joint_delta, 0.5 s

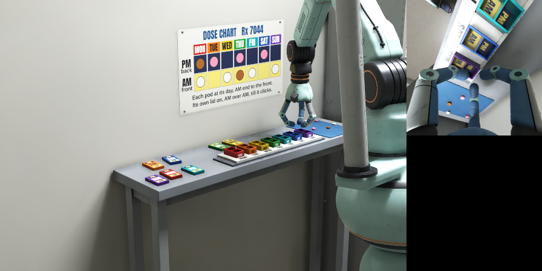R joints 22 31 105 5 37 -28, 437 -185 892, 0 0 -100, 100 3 0, 23, tips 0 -20 132, 17 10 133, -17 10 132. Torso joints 280. Base. Camera -861 1261 1416, 75 -60 -28, -63 -78 -2

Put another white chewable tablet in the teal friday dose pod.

R617582343507578297501t500500500i500500500m500500500 B500500500
